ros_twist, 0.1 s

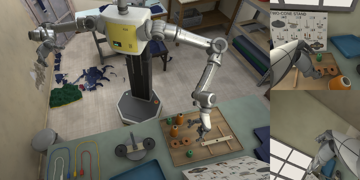R 532 -181 607, 23 97 7, 97 -22 -5, 104, tips 9 -10 133, 25 112 135, 7 113 135, -11 113 131. L 494 600 133, 38 -44 -81, -72 -69 3, 51, tips 11 -5 134, 16 -97 136, 7 -47 80, -11 -43 71. Base. Camera 965 495 1104, -54 -29 -79, -37 92 -9

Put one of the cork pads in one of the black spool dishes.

right_twist: {linear: {x: 0.000, y: 0.000, z: 0.000}, angular: {x: 0.00, y: 0.00, z: 0.00}}
right_gripper: {position: 0.104}
right_thumb: {thumb_x: 0.000, thumb_y: 0.000, thumb_z: 0.000}
right_index: {index_x: 0.000, index_y: 0.000, index_z: 0.000}
right_middle: {middle_x: 0.000, middle_y: 0.000, middle_z: 0.000}
right_ring: {ring_x: 0.000, ring_y: 0.000, ring_z: 0.000}
left_twist: {linear: {x: 0.006, y: 0.001, z: -0.153}, angular: {x: 0.00, y: 0.00, z: 0.00}}
left_gripper: {position: 0.051}
left_thumb: {thumb_x: 0.000, thumb_y: 0.000, thumb_z: 0.000}
left_index: {index_x: 0.000, index_y: 0.000, index_z: 0.000}
left_middle: {middle_x: 0.000, middle_y: 0.000, middle_z: 0.000}
left_ring: {ring_x: 0.000, ring_y: 0.000, ring_z: 0.000}
cmd_vel: {linear: {x: 0.000, y: 0.000}, angular: {z: 0.00}}
